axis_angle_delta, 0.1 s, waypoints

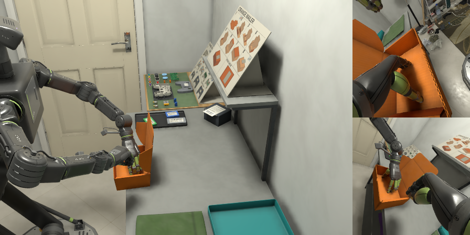R 431 -165 933, 22 33 -92, 52 76 40, 0, tips 13 49 122, 22 51 126, 4 52 125, -12 51 121, -27 53 109. L 455 6 774, 1 -2 -100, -18 98 -3, 96, tips 15 12 123, 21 -101 126, 4 -102 124, -13 -105 122, -28 -103 103. Base. Camera 476 -1337 1850, 13 85 -52, 99 -16 -1

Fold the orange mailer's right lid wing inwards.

right position: 0.2 0.0 -0.1; gripper: 0.1; thumb: 0.5 2.5 -1.4; index: -0.3 -1.8 -0.8; middle: 0.1 -0.7 -0.4; ring: 0.0 0.0 0.0; little: 0.0 0.1 0.0
left position: 1.3 0.4 -0.3; rotation: 0.77 0.64 -0.06 1.6; thumb: 0.0 -0.3 0.1; index: 0.0 -0.1 0.0; middle: -0.1 -0.2 0.2; ring: 0.0 0.0 0.0; little: 0.0 0.1 0.0
base: 0.0 0.0 0.0
